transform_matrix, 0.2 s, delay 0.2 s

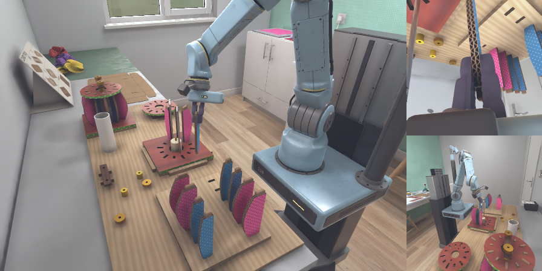R 393 -142 180, 25 30 -92, -76 64 0, 7. Base. Camera 677 475 540, -38 -76 -53, -89 45 0
matrix: -0.594 -0.765 0.251 0.393 -0.703 0.644 0.301 -0.142 -0.392 0.002 -0.920 0.180; gripper: 0.007
base: 0.000 0.000 0.000

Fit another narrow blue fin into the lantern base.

matrix: -0.891 -0.260 0.373 0.377 -0.240 0.966 0.100 -0.201 -0.386 -0.001 -0.923 0.179; gripper: 0.004
